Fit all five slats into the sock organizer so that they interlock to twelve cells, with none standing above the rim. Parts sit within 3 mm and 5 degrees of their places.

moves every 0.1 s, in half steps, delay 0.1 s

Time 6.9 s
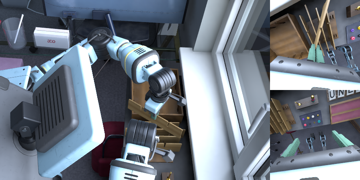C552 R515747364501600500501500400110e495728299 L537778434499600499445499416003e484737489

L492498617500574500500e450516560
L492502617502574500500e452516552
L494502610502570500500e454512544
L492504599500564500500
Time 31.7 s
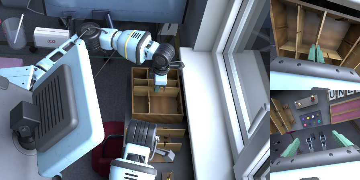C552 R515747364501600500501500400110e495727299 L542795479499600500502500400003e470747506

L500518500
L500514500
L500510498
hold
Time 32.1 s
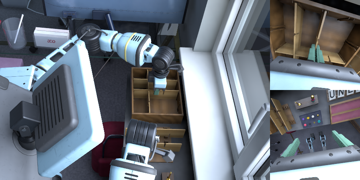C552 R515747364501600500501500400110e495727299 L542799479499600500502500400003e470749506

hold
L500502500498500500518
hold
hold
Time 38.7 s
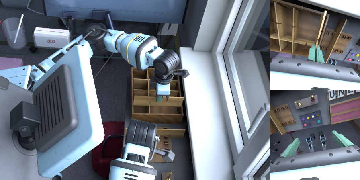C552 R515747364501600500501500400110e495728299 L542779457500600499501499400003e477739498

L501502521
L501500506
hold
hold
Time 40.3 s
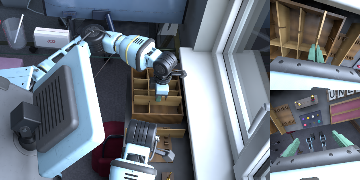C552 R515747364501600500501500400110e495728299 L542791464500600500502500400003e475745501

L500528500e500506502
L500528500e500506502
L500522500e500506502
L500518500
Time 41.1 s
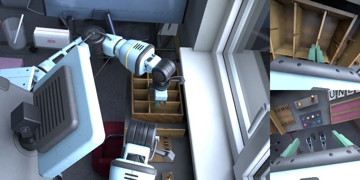C552 R515746364501600500501500400110e495728299 L542800464500600500502500400003e475748502

L500502500502500500518
hold
L500500500
hold
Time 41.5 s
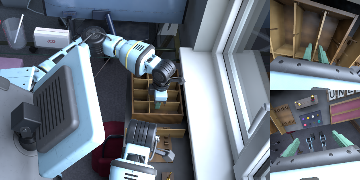C552 R515747364501600500501500400110e495728299 L542800464500600500502500400021e475748502

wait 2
L500498500
L500488500
L500474500
L500456498
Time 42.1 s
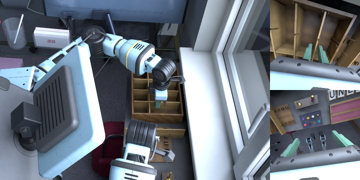C552 R515747364501600500501500400110e495728299 L542798464500600500502500400021e475748502

L501446494
L503452472
L505468446e524478471
L511486414e535484457
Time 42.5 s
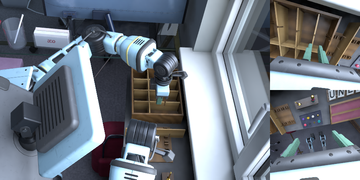C552 R515747364501600500501500400110e495728299 L543788460500600500502500400021e476744500

L513500394500500502500e545488443
L512508390
L512506398
L506506432
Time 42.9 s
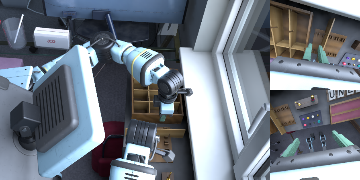C552 R515747364501600500501500400110e495727299 L545788437499600500501500400021e485741488

L504502466
hold
L500500498
hold
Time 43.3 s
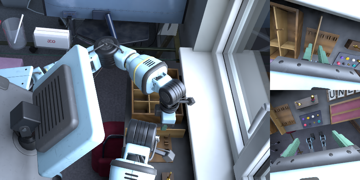C552 R515747364501600500501500400110e495727299 L546788430499600500502500400021e489741482

hold
L500506502
L500514502
L498524501
L498534500
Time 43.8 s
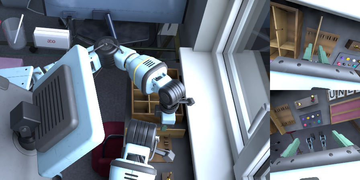C552 R515747364501600500501500400110e495727299 L546790430499600500502500400021e489742482

L500538500
L502536500499500498500e499510506
L500528500
L498516500500502500479
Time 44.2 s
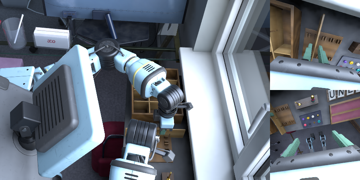C552 R515747364501600500501500400110e495727299 L546797430500600500502500400021e489745483

L500508500
L500502500500500500500
L500500500
hold
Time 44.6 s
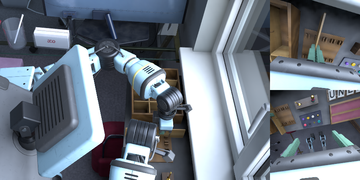C552 R515747364501600500501500400110e495727299 L546800430500600500501500400003e489746484

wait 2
L498498500
L496494499
L494474501
L492452500
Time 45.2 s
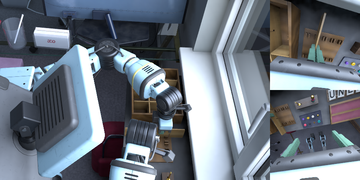C552 R515747364501600500501500400110e495727299 L545798430500600500501500400003e489746484

L494436501
L498430500
L500434502500502500500e498464491
L500444508500508500500
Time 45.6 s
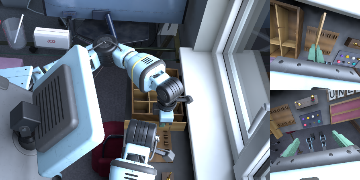C552 R515747364501600500501500400110e495727299 L544784430500600499501499400003e488741483

L504466528500528500500
L507488547502550500500
L510498568501570502500
L511500581500584502500
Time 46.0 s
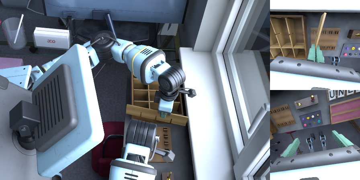C552 R515747364501600500501500400110e495727298 L545778438500600500473500404003e486738485

L510500585500590500500e479508536
L510500585500592500500e478502532
L511500583500590500500e481504526
L511502583500588500500e482506524
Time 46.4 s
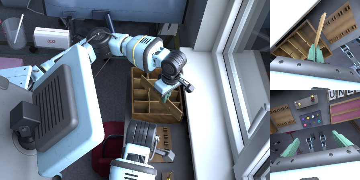C552 R515747364501600500501500400110e495727299 L548778457499600499419499442003e482740492

L510506577502580499500
L508506560502566499500
L505504540502544500500
L502502519500522500500
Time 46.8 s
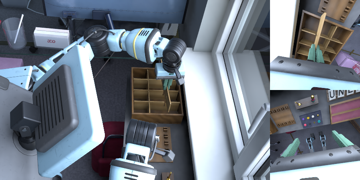C552 R515746364501600500501500400110e495727299 L550779472499600500400500493003e479741496

L501502506
L502500500500502500500
hold
L500500500
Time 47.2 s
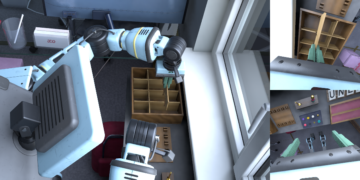C552 R515747364501600500501500400110e495727299 L550780473499600500400499499003e479742497

hold
L500506500
L500516498
L500522498
L500520500
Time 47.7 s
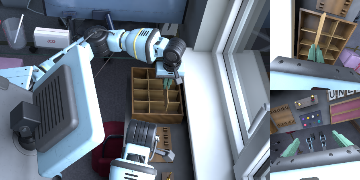C552 R515747364501600500501500400110e495727299 L550782473499600500400499499003e479743497

L500516500
L500514500
L500516500
L500516500
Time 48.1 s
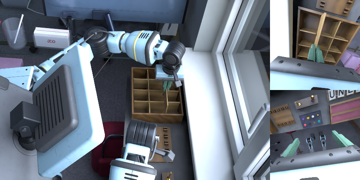C552 R515747364501600500501500400110e495727299 L550786473500600500400500499003e478745498

L500520500
L500524500
L500526500
L500528500e497506503
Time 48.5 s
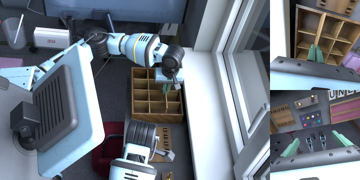C552 R515747364501600500501500400110e495727299 L550790473499600500400499499003e478747498

L500530500e497504503
L500528500
L500526500
L500520500
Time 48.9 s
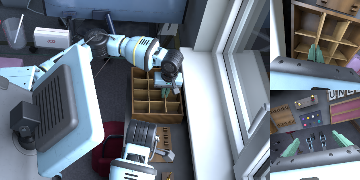C552 R515747364501600500501500400110e495727299 L550797473499600500400499499003e478748499

L500514500
L500510500
L500506500
hold
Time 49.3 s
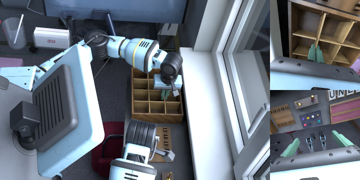C552 R515747364501600500501500400110e495727299 L550800473500600500400500499003e478750499

L500502500
hold
hold
L500502500500500500518
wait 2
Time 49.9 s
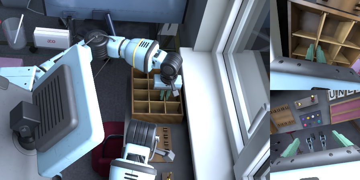C552 R515747364501600500501500400110e495727299 L550800473500600500400500499018e478750500

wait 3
L500496500
L500488500
L500470500
L500450500
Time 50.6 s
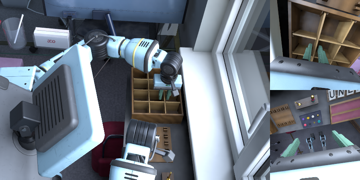C552 R515747364501600500501500400110e495727299 L550799473500600500400500499021e478750500

L497434497500500500540
L489426493500500500540
L477424486500500500540e489464503
L461430476500500500535
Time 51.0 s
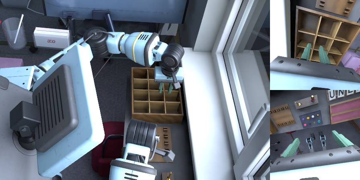C552 R515747364501600500501500400110e495727299 L549786472500600500400500499035e478745499

L449444471
L448464469
L457484473
L471496483
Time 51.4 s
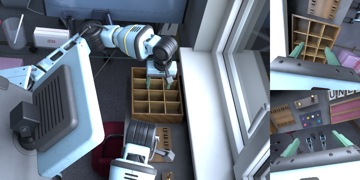C552 R515746364501600500501500400110e495727299 L539773467500600500400500499070e473740502

L484500490
hold
hold
hold
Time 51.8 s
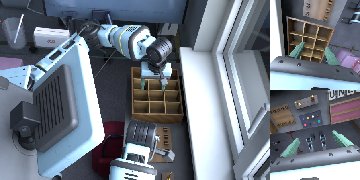C552 R515747364501600500501500400110e495727299 L535772464500600500400500499070e472740503

hold
hold
hold
hold
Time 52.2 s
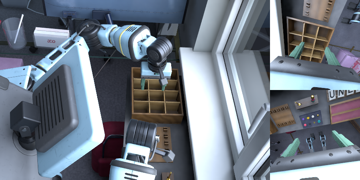C552 R515747364501600500501500400110e495727299 L535772464500600500400500499070e472740503

hold
hold
hold
hold
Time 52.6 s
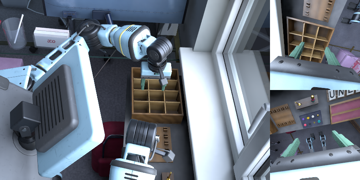C552 R515747364501600500501500400110e495727299 L535773464500600500400500499070e472740503

done
